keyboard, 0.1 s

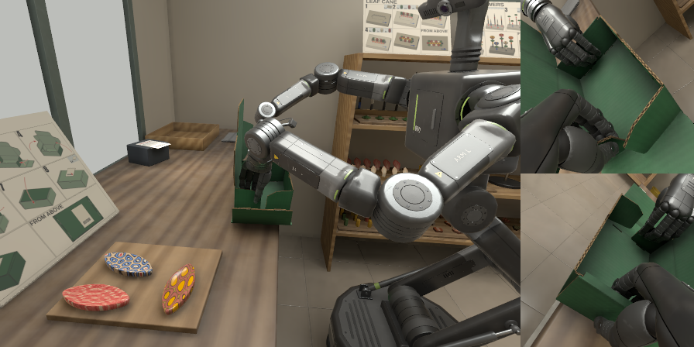R 34 359 943, 0 100 0, -4 0 -100, 5, tips 17 38 123, 21 57 125, 4 59 124, -13 59 121, -27 59 109. L 3 341 714, -15 99 0, -1 0 -100, 0, tips 15 -40 123, 20 -52 125, 4 -52 125, -12 -53 121, -27 -53 108. Base. Camera 1167, 1 35 94, 100 -4 0

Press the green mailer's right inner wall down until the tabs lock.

R> x5 thumb 0 -2 1 middle 0 1 0 L> r1 thumb -1 8 6 index 1 -6 4 middle 0 -2 1 ring 0 -1 0
